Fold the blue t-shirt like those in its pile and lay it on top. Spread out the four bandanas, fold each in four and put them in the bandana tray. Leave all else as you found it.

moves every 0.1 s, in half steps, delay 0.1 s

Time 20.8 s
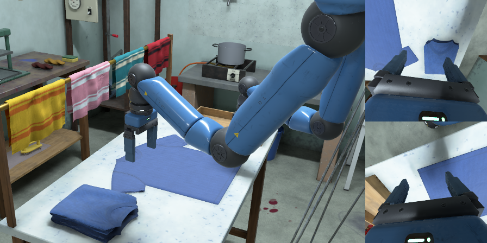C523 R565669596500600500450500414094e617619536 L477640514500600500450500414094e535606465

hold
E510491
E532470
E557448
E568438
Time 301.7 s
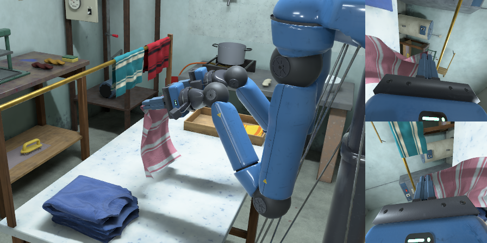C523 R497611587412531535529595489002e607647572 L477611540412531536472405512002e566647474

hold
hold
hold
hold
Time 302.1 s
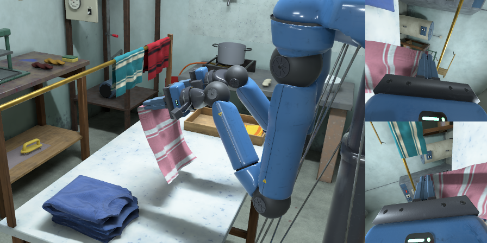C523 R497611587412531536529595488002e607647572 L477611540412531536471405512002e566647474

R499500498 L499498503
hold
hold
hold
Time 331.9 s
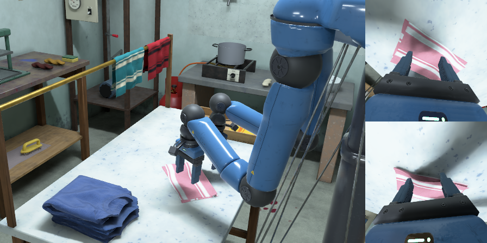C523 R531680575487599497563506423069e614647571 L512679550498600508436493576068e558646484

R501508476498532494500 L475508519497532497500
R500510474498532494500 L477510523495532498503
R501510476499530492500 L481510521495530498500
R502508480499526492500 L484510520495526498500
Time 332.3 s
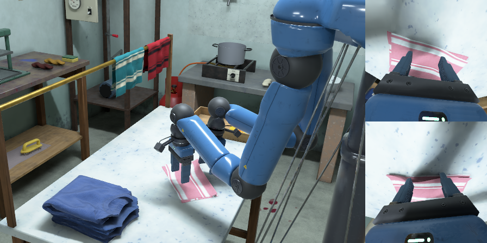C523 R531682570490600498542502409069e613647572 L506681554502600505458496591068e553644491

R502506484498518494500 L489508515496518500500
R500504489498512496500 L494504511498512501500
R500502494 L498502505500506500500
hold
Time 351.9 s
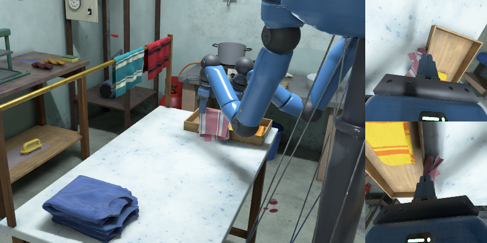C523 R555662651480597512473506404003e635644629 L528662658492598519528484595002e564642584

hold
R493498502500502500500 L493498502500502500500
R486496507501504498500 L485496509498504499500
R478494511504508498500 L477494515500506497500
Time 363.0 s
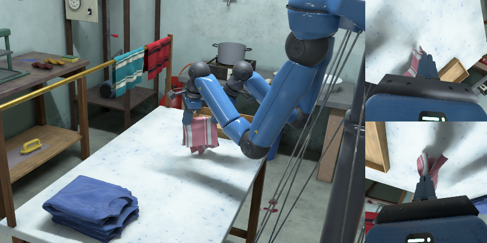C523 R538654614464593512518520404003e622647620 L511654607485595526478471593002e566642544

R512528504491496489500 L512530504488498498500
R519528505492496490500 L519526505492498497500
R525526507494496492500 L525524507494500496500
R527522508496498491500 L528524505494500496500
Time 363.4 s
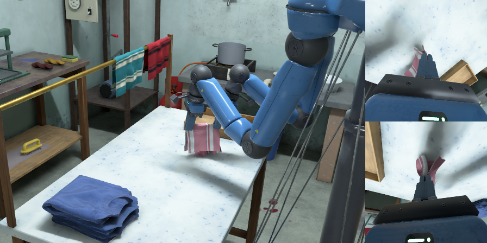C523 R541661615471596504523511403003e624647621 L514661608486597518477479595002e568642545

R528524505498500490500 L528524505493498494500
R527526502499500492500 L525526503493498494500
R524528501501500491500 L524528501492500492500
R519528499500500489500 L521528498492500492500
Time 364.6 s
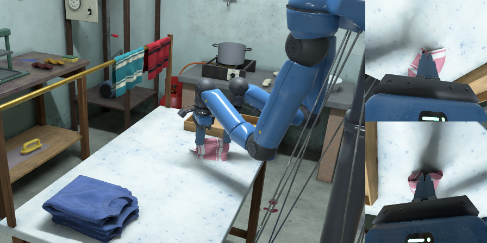C523 R552675614489599501525504403003e632647622 L525675607497600505475494597002e571643544

hold
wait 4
R499502503499500498500 L499502503497500499500
R499504507 L499504507
R498508512498500496500 L500508511495500498500
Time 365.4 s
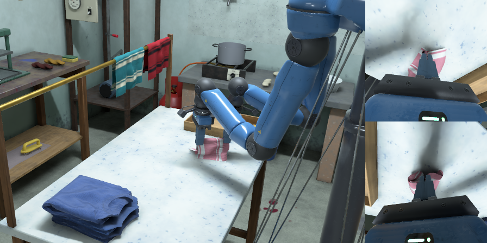C523 R552676615490599501525503403003e631647622 L525676608497600504475495597002e571643544

R499512513500498494500 L499512513495500498500
R500516515500498494500 L500514515495500498500
R500516515498500496500 L500516515497500497500
R500518515498500496500 L500518515498500496500
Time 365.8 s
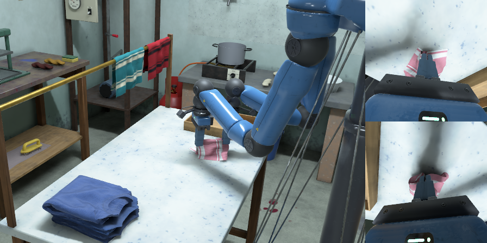C523 R551679618494600500526501403003e630647622 L524679611499600500475499597002e570642547

R500520515500500496500 L500520515
R500520515500500496500 L500520515
R499518513 L500518515499500498500
R500518511501500497500 L498518512
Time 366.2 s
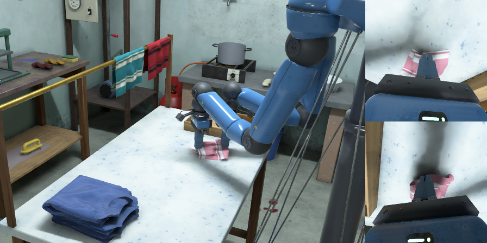C523 R551683621497600499526500403003e630647622 L524683614501600500475500597002e568641550

R502516510 L499516509502500499500
R500512506 L500512506
R500508504 L501508502
R501504502 L500506500
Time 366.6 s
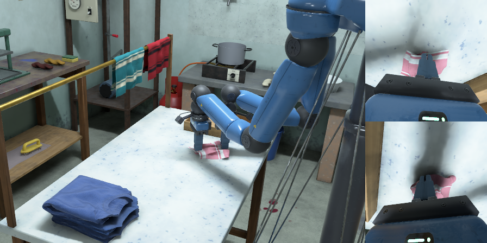C523 R551686623498600500526500403003e630647622 L524686616502600500475500597002e568641551

R500502500 L500502500
hold
hold
R500500500499500498513 L500500500500500500514
hold
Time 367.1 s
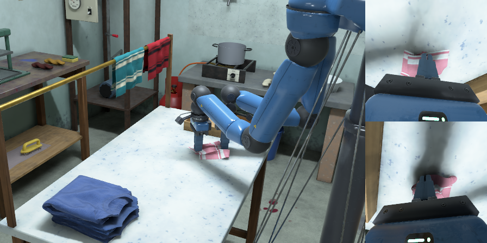C523 R551687623498600500526500403003e630647622 L524687616501600501475500597002e568641551

hold
hold
hold
hold
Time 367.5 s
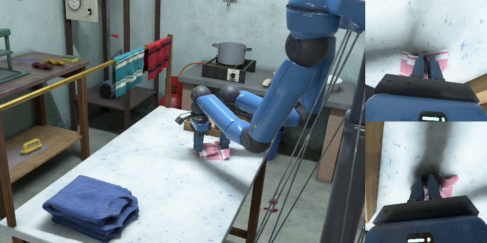C523 R551687623499600499526500403016e630647622 L524687616502600501475500597016e568641551

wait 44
R502498499500500500514 L500500500500500500514
hold
R500496500501500502520 L500496500500500500520
R500490500 L500488500
R500482500499500503500 L500482500
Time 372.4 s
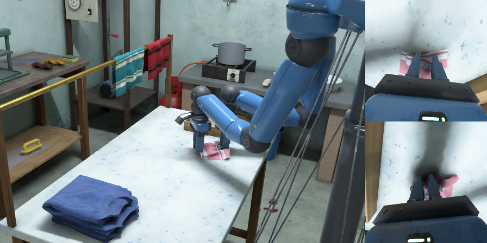C523 R551686623498600499526500403019e630647622 L524687616502600500475500597036e568641551

R501476502500496506500 L498478496503496501500
R504474505501492508500 L498474494505492502500
R505472507503488507500 L497472493507488501500
R504472509504484509500 L497472488508482503500
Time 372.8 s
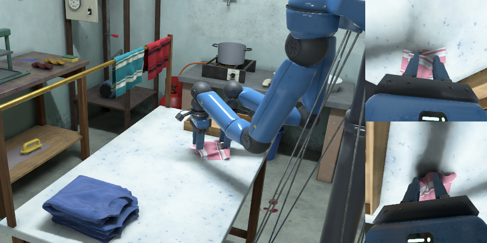C523 R551682624494600500528501404036e631647622 L524682616501600503472498596036e568641550

R496478512504478509500 L500478485508476503500
R492484516506472508500 L503484481509472501500
R486488519506468508500 L504488479509468501500
R481490521505466507500 L508490477507464501497
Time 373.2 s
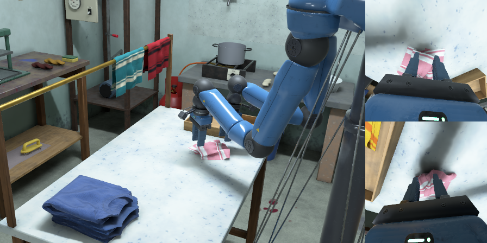C523 R551677627487599501544507410036e633647622 L524677612498600509456491589036e570643546

R476492521504466505500 L510492476504464500500
R475494519504466505500 L510496476504464500500
R475498517505466502500 L509498481504464500500
R473498513504466500500 L508498484502466499500
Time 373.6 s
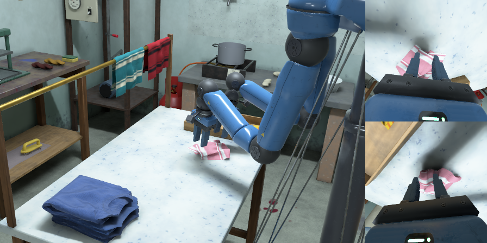C523 R546675631482598500566512426036e630647622 L526675607494599513433486573033e574645540

R472498512503466501500 L506500482499468498500
R472500510502466499500 L506502482501468497500
R469502509503466497500 L506502484501466497500
R466502508502466495500 L505504485499466498500
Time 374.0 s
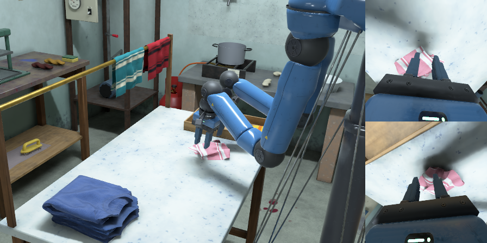C523 R540675634483598498583514446036e623647623 L527675603492599512416486553033e577646536

R466500508502466495500 L504506488499466498500
R466500506502466495500 L504506490501466497500
R467502505501466493500 L504506490501466497500
R469504504503466492500 L503506492499466498500
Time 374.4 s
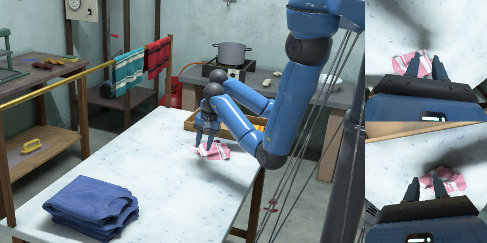C523 R532675636488599496595511470036e613646625 L528676601490599510405488528033e578646534

R470504502504468494500 L503506497498468496500
R471504499502468495500 L501506497498468496500
R472508496502466495500 L502506499498468496500
R472510495505466496500 L502506499500468496500
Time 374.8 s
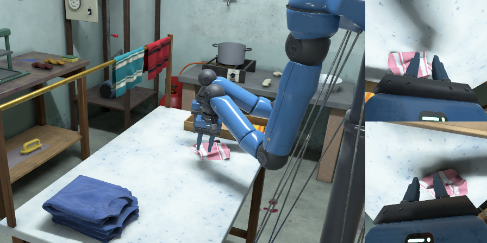C523 R525676636494600495600505496036e603644626 L529678599490599507401490503033e579646534

R475510493505470496500 L500506500500470496500
R479510491505476496500 L500506500498474496500
R484508494503482497500 L500506500498482496500
R490506496501486497500 L500504500498488496500
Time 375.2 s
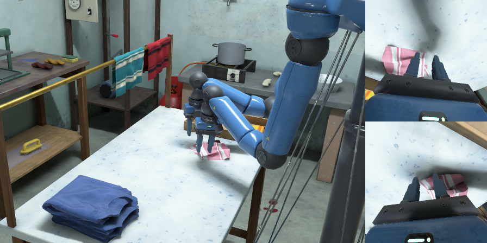C523 R520679635499600498598501519036e597641626 L529679599492600504402493480033e578646535

hold
L501500502500498500500
hold
L502498499
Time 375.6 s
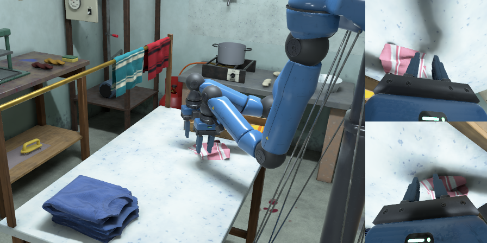C523 R518680634501600498597500526036e595641626 L529680600494600503404495474033e577646536

R499500498500498500500 L502498499500500500503
R500500494500494500500 L503502501501502497500
R502502488499490498500 L506504504500504496504
R504506483498484496500 L509504507500504494500
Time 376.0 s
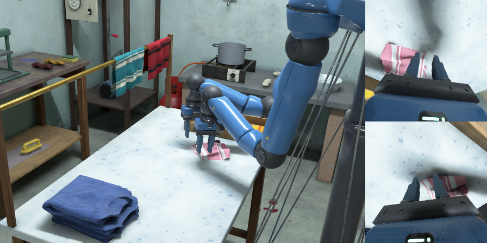C523 R518680634500600498596500528036e595641626 L529680600494600504403495475036e577646536

R502508480498478496500 L513506510500506494500
R502510480498478496500 L513510510500506494500
R503512477498478496500 L513514510499506492503
R503514481499480498500 L512516508498504494500
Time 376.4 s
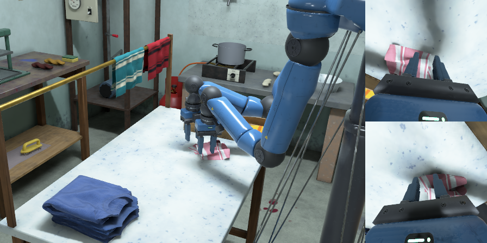C523 R519682629504600498591498541036e595641625 L532682602499600503402500478037e577646537

R501516487499486498500 L509516505498504496500
R501518493 L503518503
R501518497500498500500 L501518502
R500520500 L502520499
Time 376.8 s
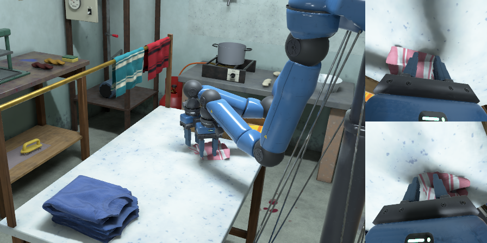C523 R519685626506600498586496551036e595641624 L533686603503600502402503481040e576645538

R500518500 L502518499
R500514500 L500514500
R500510500 L500510500
R502508499500500500497 L500508500
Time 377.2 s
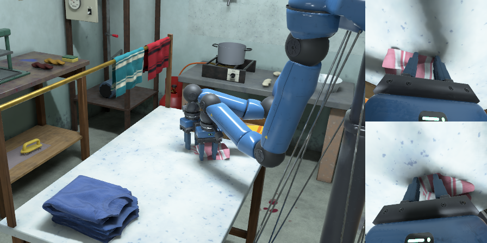C523 R519689626505600498586496551036e595641623 L534689603503600502402503481040e577646537

R502508499499500498500 L500508500499500498500
hold
R500508500499500498508
hold
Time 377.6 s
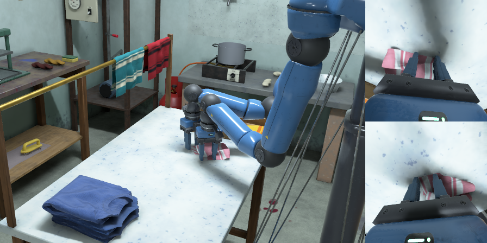C523 R519689626505600498586497551033e595641624 L534689603502600502402503481040e577645537

R503508501
hold
hold
R503508501499500498495 L499508498499500498494
hold
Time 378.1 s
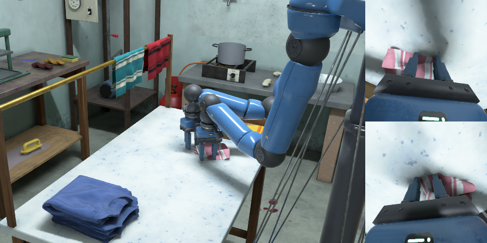C523 R519689626504600497586497551034e595641624 L534689603502600502402503481040e577646537

L500508500499500498494
hold
hold
hold
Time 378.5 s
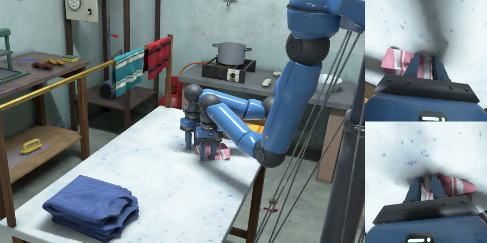C523 R519689626504600497586498551029e596641624 L533689603502600503402502481034e577646537

R503508501501500497496 L502508499499500498495
L504508498
R503506503498500496495 L506508500498500496495
R506506504 L506508500
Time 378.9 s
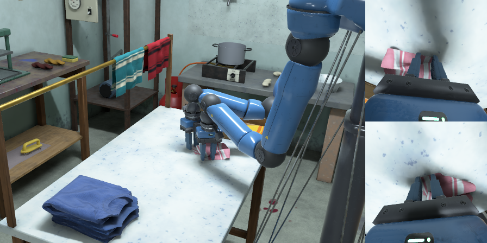C523 R519689626504600498586497551020e596641623 L534689603502600503402502481024e577646537

R506508504501500497496 L506508500499502498494
R508508503 L509508501
R508506503499500498495 L509506501499500498495
R506506504 L506506500
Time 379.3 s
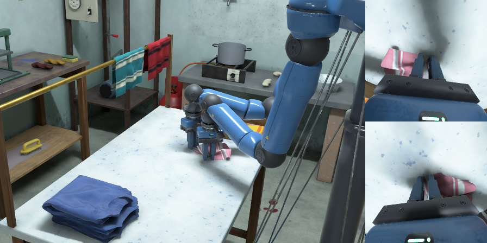C523 R520689627505600497586497552012e596641624 L535690603502600503402503482014e577646537

R506506504501500497497 L506506500498500496496
R506506504 L508506499
R508506503499500498497 L506506500497500499497
L506506500
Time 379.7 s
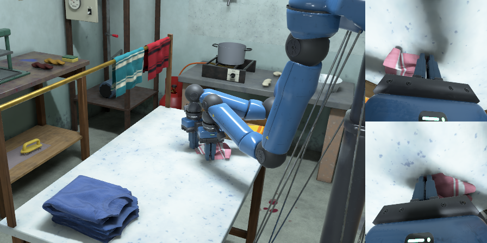C523 R521689627505600498586497552001e597641624 L536690603503600503402503481006e578646537

R506506504 L507506501499500498495
R506506504 L507506501
R506506504 L506508500
R506506504 L506508500
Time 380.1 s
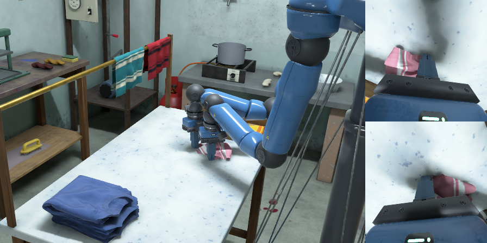C523 R522689628505600497586497552000e598642624 L537690604503600503402503481001e578646536

R508506503 L506506500
L506506500
hold
hold
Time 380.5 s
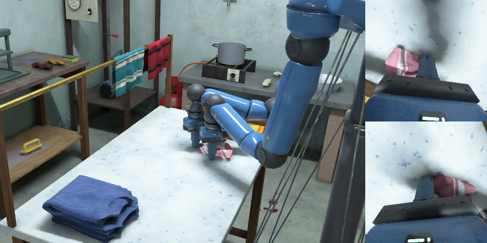C523 R522689628505600497586497552000e598642624 L538689604503600503402503481001e578646536

hold
R501498502500504500500
R501490502499508503536
R503482503500506504500
R509480507500502504500
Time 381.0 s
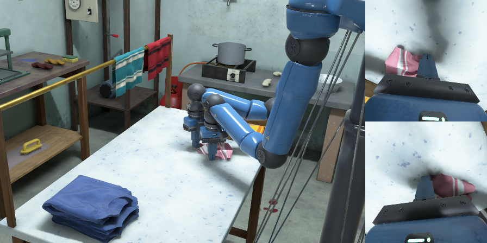C523 R522688628504600497587498549000e599642624 L538689604503600503402503481001e578646536

R517486510502500504500
R520494511503500503500
R515504509
R509512505
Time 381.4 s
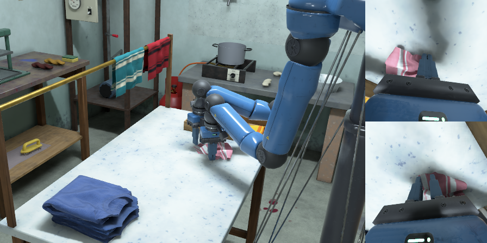C523 R526685630501600498588500548029e603644624 L538689604503600503402503481001e578646536

R503516503
R499516503
R498514501
R500512500
